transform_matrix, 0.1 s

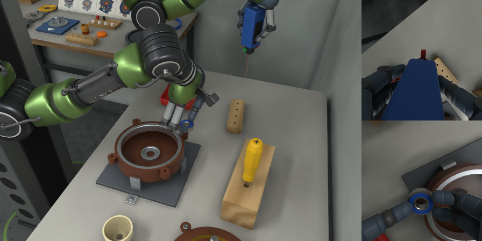R 488 -35 102, 1 1 -100, -35 -94 -1, 22, tips 0 -20 128, 12 20 131, -12 20 131. L 582 273 208, -11 -5 -99, 76 -65 -5, 35, tips 0 24 143, 12 -28 146, -12 -28 146. Base. Camera 652 -562 597, -24 71 -66, 95 32 0
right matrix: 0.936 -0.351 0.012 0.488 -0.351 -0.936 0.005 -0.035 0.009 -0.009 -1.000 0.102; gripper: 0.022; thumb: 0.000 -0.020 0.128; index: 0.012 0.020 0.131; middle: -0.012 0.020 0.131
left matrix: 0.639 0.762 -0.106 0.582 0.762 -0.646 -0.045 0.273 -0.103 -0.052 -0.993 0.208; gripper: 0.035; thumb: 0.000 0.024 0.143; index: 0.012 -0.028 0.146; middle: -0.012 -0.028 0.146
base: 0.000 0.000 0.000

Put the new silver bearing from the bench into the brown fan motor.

right matrix: 0.937 -0.349 0.004 0.436 -0.349 -0.937 0.001 -0.079 0.003 -0.003 -1.000 0.096; gripper: 0.008; thumb: 0.000 -0.007 0.120; index: 0.012 0.009 0.126; middle: -0.012 0.010 0.126
left matrix: 0.639 0.762 -0.106 0.582 0.762 -0.646 -0.044 0.273 -0.102 -0.053 -0.993 0.209; gripper: 0.020; thumb: 0.000 -0.014 0.123; index: 0.012 0.009 0.131; middle: -0.012 0.009 0.129
